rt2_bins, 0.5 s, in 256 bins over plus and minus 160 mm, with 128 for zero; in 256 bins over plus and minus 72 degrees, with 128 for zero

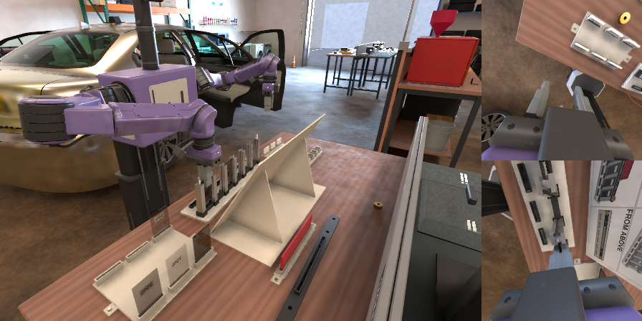R 407 -183 115, 1 0 -100, 100 2 1, 3. L 330 470 182, 0 0 -100, 17 -99 0, 46. Base. Camera 837 -738 537, -43 78 -45, 88 48 -1

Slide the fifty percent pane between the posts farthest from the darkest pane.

0 128 128 129 128 128 128 175 128 128 128 128 128 128 131 128 128 128
